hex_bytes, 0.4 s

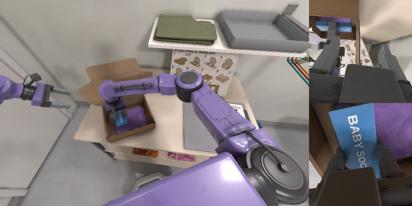R -197 600 354, 1 100 -1, 94 0 35, 55. L -434 477 370, 65 70 28, -30 -10 95, 70. Base. Head -20 54. Camera 1468, 0 81 59, 100 0 0

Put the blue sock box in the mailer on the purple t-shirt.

7FD8009A07EB8018036C5800800800800800800412800800800800800
